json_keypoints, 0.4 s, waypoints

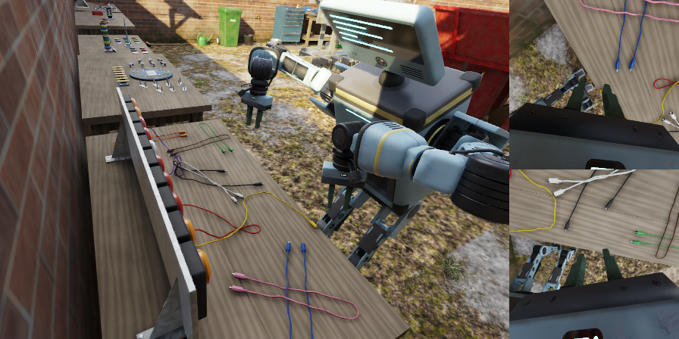R 380 -324 226, 8 2 -100, 41 -91 2, 32. L 347 141 179, 2 17 -99, 73 -68 -10, 32. Base. Camera 877 521 686, -44 -70 -57, -88 47 9
{"right": {"points": [370.6, -325.5, 345.8, 369.1, -300.2, 225.7, 390.5, -347.3, 226.6]}, "left": {"points": [344.6, 121.2, 297.5, 365.5, 123.7, 176.6, 327.9, 158.9, 181.9]}, "base": [0.0, 0.0, 0.000]}

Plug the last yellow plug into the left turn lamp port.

{"right": {"points": [370.7, -325.5, 345.7, 369.1, -300.1, 225.6, 390.6, -347.2, 226.5]}, "left": {"points": [334.7, 56.8, 259.9, 359.6, 79.9, 141.9, 309.2, 91.5, 144.9]}, "base": [0.1, 0.1, 0.000]}
